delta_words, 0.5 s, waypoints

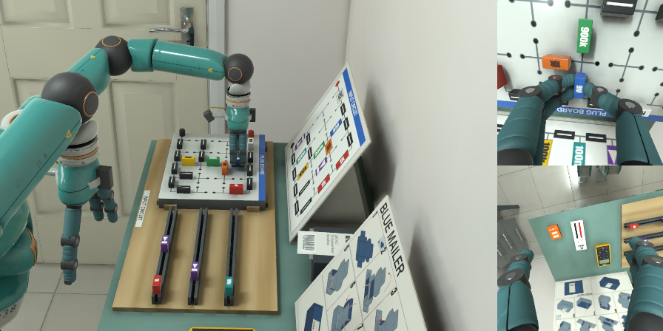R -229 627 809, 0 100 0, 16 0 99, 126, tips 0 -75 146, 12 74 147, -12 74 147. L -13 865 1463, 0 100 -4, -2 4 100, 8, tips 0 12 144, 12 -13 146, -12 -13 146. Base. Camera 931, 1 52 85, 100 -2 0

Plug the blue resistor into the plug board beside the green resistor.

R right 0 L up 8 tipaway 0 open 5t500504500i500497500m500497500 B500500500
